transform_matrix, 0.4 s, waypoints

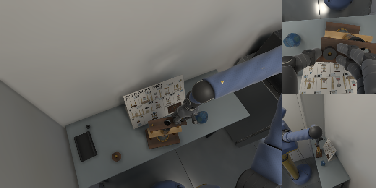R 482 -300 357, 0 0 -100, 33 94 0, 32, tips 0 -28 176, 15 26 177, -15 27 178. Base. Camera 322 87 1342, 39 -25 -89, -56 -83 -1
matrix: -0.942 0.335 -0.001 0.482 0.335 0.942 0.003 -0.300 0.002 0.003 -1.000 0.357; gripper: 0.032; thumb: 0.000 -0.028 0.176; index: 0.015 0.026 0.177; middle: -0.015 0.027 0.178
base: 0.000 0.000 0.000

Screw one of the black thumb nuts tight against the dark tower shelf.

matrix: -0.903 -0.430 0.001 0.484 -0.430 0.903 0.004 -0.299 -0.003 0.003 -1.000 0.357
